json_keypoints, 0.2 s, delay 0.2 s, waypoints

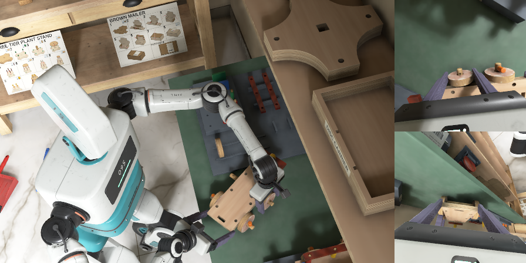R 420 21 56, 32 69 -65, -91 43 0, 110. L 567 153 43, 2 5 -100, -42 -90 -6, 74. Base. Camera 735 -601 1587, -27 52 -81, 95 30 -12
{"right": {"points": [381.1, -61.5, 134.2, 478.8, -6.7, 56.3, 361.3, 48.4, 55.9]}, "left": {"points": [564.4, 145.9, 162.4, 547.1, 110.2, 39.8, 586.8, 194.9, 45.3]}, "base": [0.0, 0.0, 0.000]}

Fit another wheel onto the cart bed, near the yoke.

{"right": {"points": [381.5, -59.9, 132.6, 473.7, -4.7, 52.3, 365.2, 46.1, 52.0]}, "left": {"points": [560.0, 150.0, 162.1, 543.7, 117.6, 40.3, 578.7, 193.1, 44.0]}, "base": [-0.1, 0.1, 0.000]}
